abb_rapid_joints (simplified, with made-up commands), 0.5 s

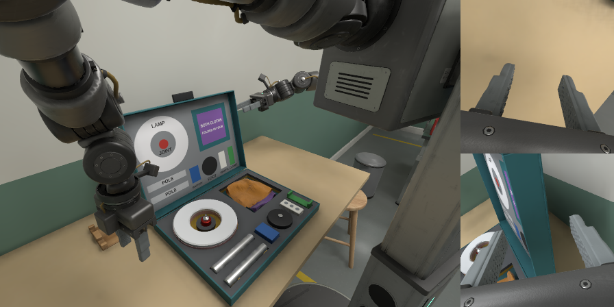R joints 60 19 -82 81 -20 16 64, 558 99 273, 6 96 -26, 98 -11 -17, 70. L joints 64 108 -111 119 -45 -13 32, 145 592 164, 0 0 -100, -88 -47 0, 50. Torso joints 900. Base. Camera -225 582 546, 77 -43 -47, -48 -88 2
T_ROB_R: MoveAbsJ [59.6,19.3,-82.2,81.1,-19.8,16.5,64.4], v10, fine, tool0;
T_ROB_R: g_MoveTo 69.8;
T_ROB_L: MoveAbsJ [64.5,108.4,-111.5,119.4,-45.2,-13.3,31.9], v10, fine, tool0;
T_ROB_L: g_MoveTo 49.9;
Set_torso [899.5];
Set_base [0.0,0.0,0.0];

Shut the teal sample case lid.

T_ROB_R: MoveAbsJ [59.3,16.0,-82.5,77.9,-19.5,16.1,63.8], v40, fine, tool0;
T_ROB_R: g_MoveTo 65.8;
T_ROB_L: MoveAbsJ [64.5,108.3,-111.5,119.2,-45.1,-13.1,32.1], v10, fine, tool0;
Set_base [-0.1,0.0,0.0];
